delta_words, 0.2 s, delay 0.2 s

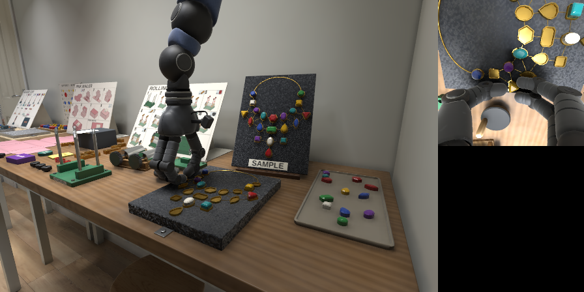R -90 201 523, 0 100 -1, -53 0 -85, 15, tips 0 -19 159, 15 19 160, -15 18 160. Base. Camera 228, 0 23 97, 100 1 0

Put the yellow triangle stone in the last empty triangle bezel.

R left 9 up 15 near 15 tipnear 4 tipleft 3 close 1t500500500i500500501m500500500
